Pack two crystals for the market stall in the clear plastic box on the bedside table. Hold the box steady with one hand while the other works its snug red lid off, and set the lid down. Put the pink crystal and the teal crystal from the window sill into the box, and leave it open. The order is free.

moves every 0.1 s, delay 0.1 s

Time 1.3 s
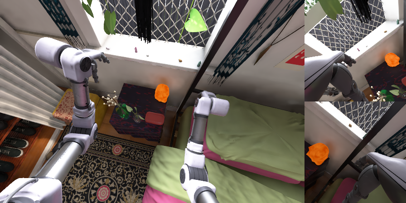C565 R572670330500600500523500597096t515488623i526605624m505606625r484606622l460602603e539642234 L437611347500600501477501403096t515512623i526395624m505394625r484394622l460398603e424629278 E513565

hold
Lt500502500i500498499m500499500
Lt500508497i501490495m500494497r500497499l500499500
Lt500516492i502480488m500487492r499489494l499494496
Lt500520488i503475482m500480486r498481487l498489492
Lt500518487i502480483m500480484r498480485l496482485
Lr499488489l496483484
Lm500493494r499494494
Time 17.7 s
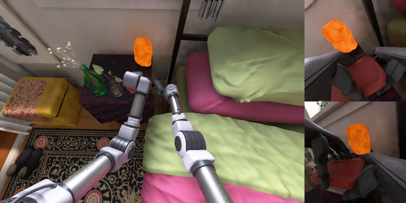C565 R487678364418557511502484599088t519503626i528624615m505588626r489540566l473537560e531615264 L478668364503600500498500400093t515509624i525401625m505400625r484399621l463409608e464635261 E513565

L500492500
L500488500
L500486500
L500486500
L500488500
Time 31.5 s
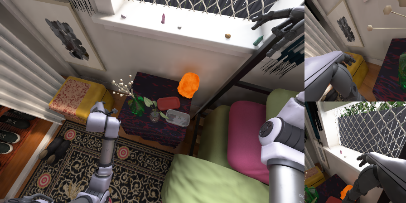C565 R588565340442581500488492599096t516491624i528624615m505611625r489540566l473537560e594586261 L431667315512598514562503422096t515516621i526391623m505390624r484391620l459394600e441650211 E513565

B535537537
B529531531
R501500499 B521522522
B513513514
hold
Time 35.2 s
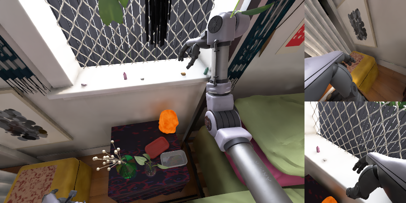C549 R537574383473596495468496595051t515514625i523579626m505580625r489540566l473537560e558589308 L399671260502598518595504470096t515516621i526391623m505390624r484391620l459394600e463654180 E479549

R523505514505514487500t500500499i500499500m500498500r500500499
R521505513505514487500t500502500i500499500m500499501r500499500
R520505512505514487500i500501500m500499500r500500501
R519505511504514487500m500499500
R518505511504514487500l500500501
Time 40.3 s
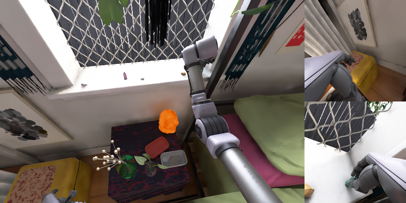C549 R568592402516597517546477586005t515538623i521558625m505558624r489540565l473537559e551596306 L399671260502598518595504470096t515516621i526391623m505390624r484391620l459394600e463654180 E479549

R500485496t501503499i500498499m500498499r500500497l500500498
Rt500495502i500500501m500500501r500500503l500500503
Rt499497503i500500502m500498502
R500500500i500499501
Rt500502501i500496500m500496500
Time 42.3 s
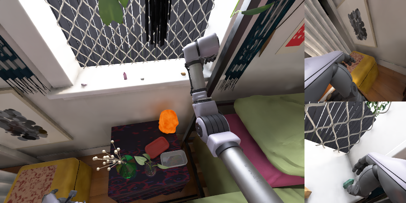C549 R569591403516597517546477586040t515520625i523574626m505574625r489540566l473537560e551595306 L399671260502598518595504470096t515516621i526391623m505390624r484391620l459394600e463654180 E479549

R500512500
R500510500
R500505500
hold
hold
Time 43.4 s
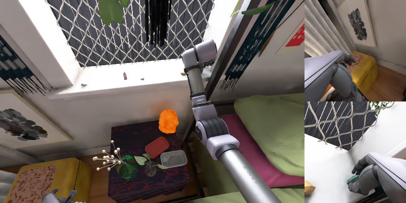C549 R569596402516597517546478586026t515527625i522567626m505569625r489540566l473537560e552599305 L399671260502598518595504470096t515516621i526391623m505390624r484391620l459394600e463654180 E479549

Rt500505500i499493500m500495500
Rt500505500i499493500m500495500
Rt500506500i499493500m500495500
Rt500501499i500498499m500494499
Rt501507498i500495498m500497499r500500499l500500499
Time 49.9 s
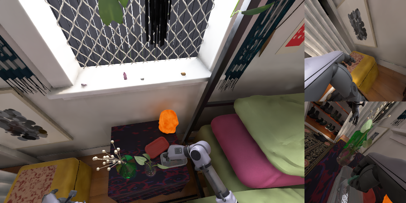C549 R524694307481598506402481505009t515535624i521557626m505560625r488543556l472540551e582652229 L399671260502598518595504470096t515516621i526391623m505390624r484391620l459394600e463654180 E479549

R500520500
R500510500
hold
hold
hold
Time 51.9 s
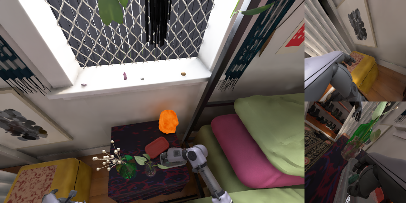C549 R524704307481598507402481505046t514517625i523577626m505579625r489541565l473538559e579652229 L399671260502598518595504470096t515516621i526391623m505390624r484391620l459394600e463654180 E479549

Rl500500501
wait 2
R500498500
R500487500
R500474500
R501462500m500499500
R499456500m500498500
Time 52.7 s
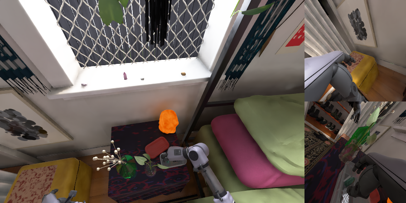C549 R524697307481598507402481505046t514517625i523577626m505579625r489540566l473538560e581652229 L399671260502598518595504470096t515516621i526391623m505390624r484391620l459394600e463654180 E479549

R489453501501500502500
R478453502502500505500
R467454505503500507500
R463456508503501508500
R462457513503502508500
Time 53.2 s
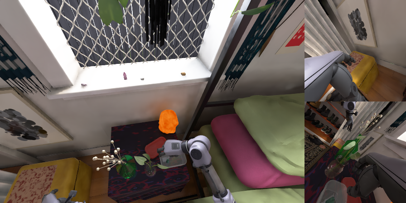C549 R514673308475596510403474505045t514517625i523577626m505578625r489540566l473538560e578652231 L399671260502598518595504470096t515516621i526391623m505390624r484391620l459394600e463654180 E479549

R464458516503504507500
R465457520502505507500
R465458523502505507500
R466459526501505507500
R467459528500506506500
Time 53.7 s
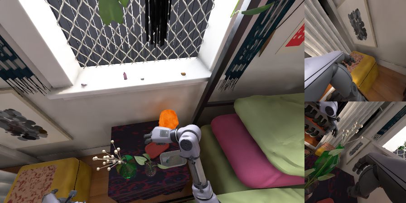C549 R496651318464592516408462510045t514517625i523577626m505578625r489540566l473538560e555653240 L399671260502598518595504470096t515516621i526391623m505390624r484391620l459394600e463654180 E479549

R468460529499506505500
R468460530498506505500
R468461531497507504500
R468461533497507503500
R469462533497507502500
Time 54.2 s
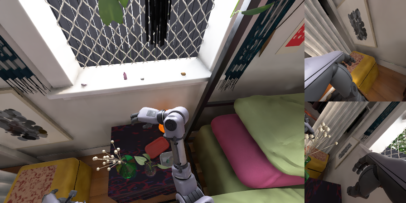C549 R479631334458589517413455522045t514517625i523577626m505578625r489540566l473538560e534645256 L399671260502598518595504470096t515516621i526391623m505390624r484391620l459394600e463654180 E479549

R470461534497507501500
R471462535496507499500
R472462536496508498500
R473460538496509497500
R476461538497510497500
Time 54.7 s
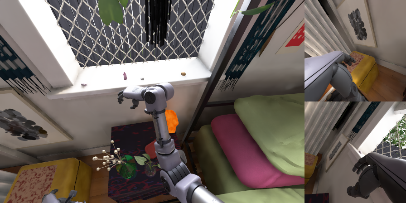C549 R464611352461591515417458536045t514517625i523577626m505578625r489540566l473538560e518627273 L399671260502598518595504470096t515516621i526391623m505390624r484391620l459394600e463654180 E479549

R480460541497511496500
R486462542497512494500
R493461546497515493500
R500463546497516493500
R509468546498517493500
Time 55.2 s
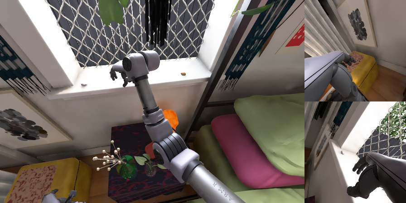C549 R457591373473595515423469555045t514517625i523577626m505578625r489540566l473538560e512600289 L399671260502598518595504470096t515516621i526391623m505390624r484391620l459394600e463654180 E479549

R515476543499516493500
R509495531500511496500
R500511517
R496515507
hold
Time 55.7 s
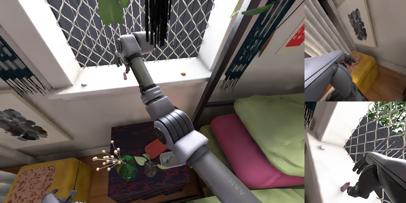C549 R460586388483597517432476569046t514517625i523577626m505578625r489540566l473538560e513578296 L399671260502598518595504470096t515516621i526391623m505390624r484391620l459394600e463654180 E479549

R500502502
R501501501
hold
hold
R500506500t501504500i500495500m500496500
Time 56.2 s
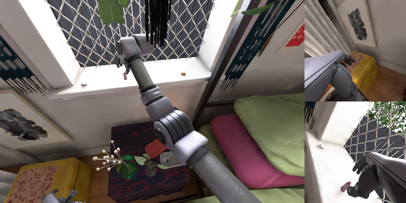C549 R460587389483597518432475569046t514517625i523577626m505578625r489540566l473538560e513578296 L399671260502598518595504470096t515516621i526391623m505390624r484391620l459394600e463654180 E479549

R500512501t501506500i499494500m500495500
R500518500i499494500m500495500
R501519500t500505500i499493500m500495500
R500517500t500505500i499493500m500495500
R500512500t500505500i499493500m500495500
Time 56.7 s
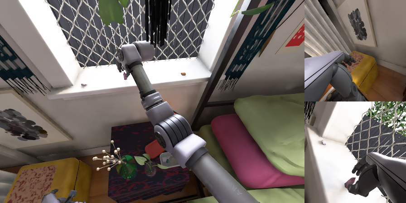C549 R460594389483597517432476569031t515524625i522568626m505571625r489540566l473538560e513583296 L399671260502598518595504470096t515516621i526391623m505390624r484391620l459394600e463654180 E479549

R500506500t500505500i499493500m500495500
Rt500505500i499493500m500495500
R500501500t500505500i499493500m500495500
Rt500506500i499492499m500495500
Rt500501500i500498499m500495500
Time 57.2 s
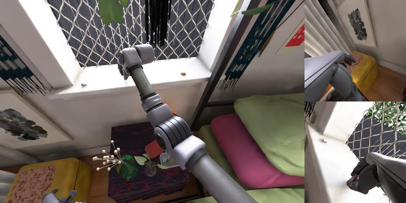C549 R460596389483597518432475569016t515530625i521559626m505563625r489540566l473538560e513585295 L399671260502598518595504470096t515516621i526391623m505390624r484391620l459394600e463654180 E479549

Rm500495500
Rm500495500
R500499500t500504499i500497499m500499499
R500490499t501511497i500494498m500498498l500500499
R500480498t501517495i499492497m500495497r500500497l500500497
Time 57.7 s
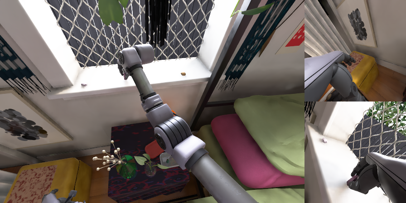C549 R460596389483597517432476569013t515530625i521558626m505558625r489540566l473538560e513585295 L399671260502598518595504470096t515516621i526391623m505390624r484391620l459394600e463654180 E479549

R501474496500500500500t502518494i499491497m500493497
R501475494r500500497l500500498
R500485496t502517495i499490497r500500497l500500498
R500494498m500493497l500500498
Rt502517495r500500497l500500498
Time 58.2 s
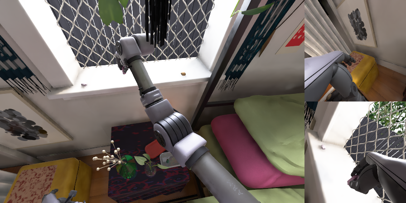C549 R460586387483597517432476569011t515532624i521558626m505558625r489541561l473538556e512580296 L399671260502598518595504470096t515516621i526391623m505390624r484391620l459394600e463654180 E479549

Rt502518494r500501497l500500498
R500501499i499489496m500492497l500501498
R502503490502500502500r500501498l500501498
R505506479505499505500
R511511464506498508500r500501498l500501498
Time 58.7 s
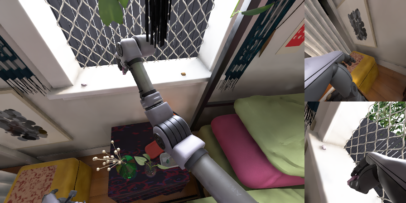C549 R460586384481596519432473568010t515532625i521557626m505558625r488542557l473539553e512583295 L399671260502598518595504470096t515516621i526391623m505390624r484391620l459394600e463654180 E479549

R517514455506498510500
R523518453505497510500
R528522455504496508500
R530527460502495506500
R530532465502495504500
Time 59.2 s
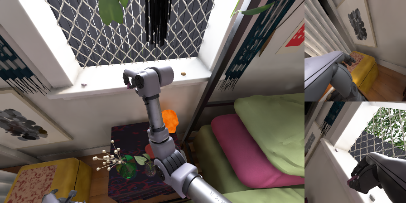C549 R470595363465590528435456562010t515532625i521557626m505557625r488543556l472540551e513615280 L399671260502598518595503470096t515516621i526391623m505390624r484391620l459394600e463654180 E479549

R531537468502494501500
R531539471502493499500
R530541474501492498500
R529542476501491497500
R528544477501491495500
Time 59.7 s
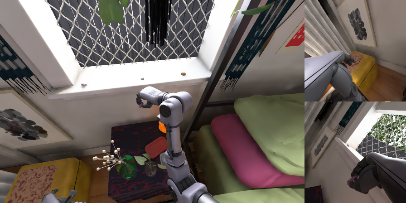C549 R485614348461588527429453552010t515532625i521557626m505557625r488543556l472540551e526636267 L399671260502598518595503470096t515516621i526391623m505390624r484391620l459394600e463654180 E479549

R527544478502490494500
R526545478501490494500
R526544477500490494500
R527544477499490494500
R527544477499489494500
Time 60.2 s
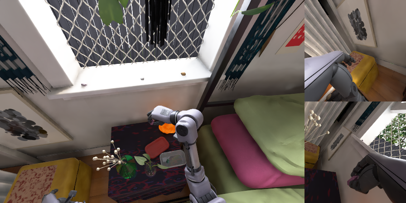C549 R499636336466591523417459538010t515532625i521557626m505557625r488543556l472540551e548648255 L399671260502598518595503470096t515516621i526391623m505390624r484391620l459394600e462654180 E479549

R527543477499489494500
R527542477498490494500
R528540477497490494500
R530540475496490494500
R531538476496491495500
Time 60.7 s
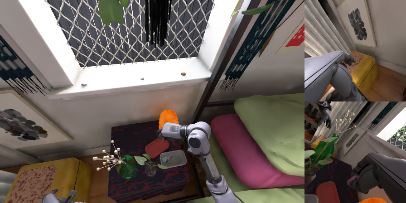C549 R513658323473595515407470523010t515532625i521557626m505557625r488543556l472540551e573651245 L399671260502598518595503470096t515516621i526391623m505390624r484391620l459394600e463654180 E479549

R532538476496491495500
R533537477495492496500
R534537478495493496500
R530537482496495497500
R523538487497496497500
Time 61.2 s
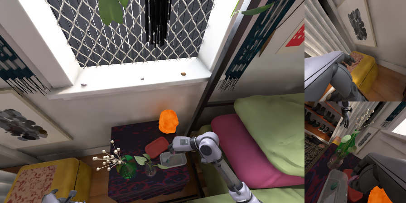C549 R530677311479598504403479512010t515532625i521557626m505557625r488543556l472540551e596646237 L399671260502598518595503470096t515516621i526391623m505390624r484391620l459394600e462654180 E479549

R512538493
R504538498
R500537500
R500535500
R500527500
